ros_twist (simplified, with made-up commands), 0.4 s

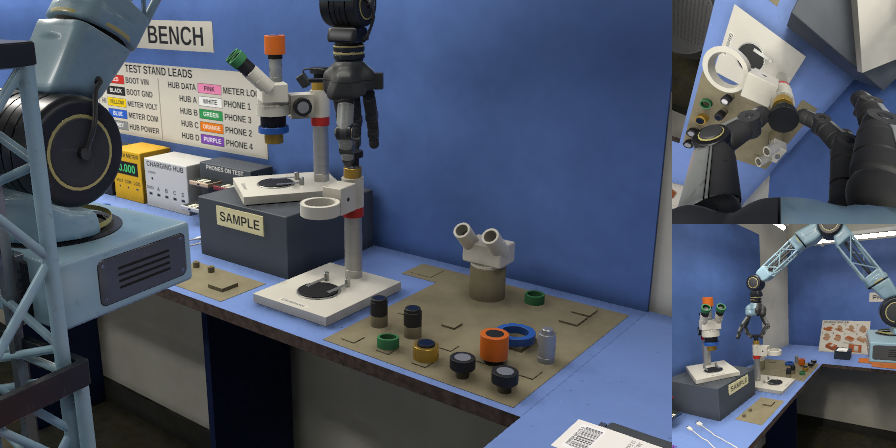R 754 23 284, 4 1 -100, 92 40 4, 35, tips 0 -31 175, 30 95 176, 0 27 177, -30 95 176. Base. Camera -526 -855 599, 78 56 -29, 58 -82 -2

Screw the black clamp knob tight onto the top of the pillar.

twist: {linear: {x: 0.002, y: -0.001, z: -0.001}, angular: {x: 0.01, y: 0.01, z: -1.68}}
gripper: {position: 0.019}
thumb: {thumb_x: 0.000, thumb_y: -0.005, thumb_z: 0.002}
index: {index_x: 0.000, index_y: 0.000, index_z: 0.000}
middle: {middle_x: 0.000, middle_y: 0.006, middle_z: 0.003}
ring: {ring_x: 0.000, ring_y: 0.000, ring_z: 0.000}
cmd_vel: {linear: {x: 0.000, y: 0.000}, angular: {z: 0.000}}
